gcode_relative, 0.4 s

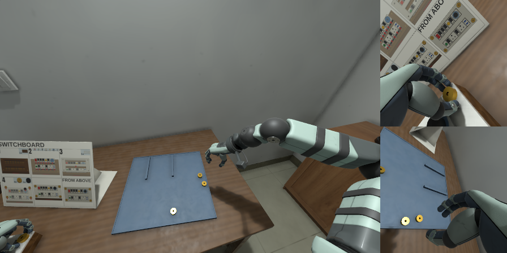R 444 -213 971, -1 0 -100, 70 71 0, 35, tips 13 15 104, 20 63 105, 5 63 105, -9 34 56. L 409 505 844, 0 -1 -100, -99 15 0, 28, tips 13 -20 104, 20 -60 105, 5 -61 105, -9 -34 53. Base. Camera 135 -21 1411, 78 -21 -58, -26 -97 0

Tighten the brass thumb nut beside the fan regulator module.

T1 G91 G1 X0.6 Y-0.2 Z-0.3 A0.0 B0.0 C0.0 S35.5
T2 G91 G1 X1.2 Y-1.6 Z-0.4 A-0.1 B0.3 C41.0 S23.4
T2 M100 (thumb) 0.2 -4.0 0.6
T2 M100 (index) 0.0 4.7 0.6
T2 M100 (middle) 0.0 5.0 0.1
T2 M100 (ring) 0.0 0.0 0.9
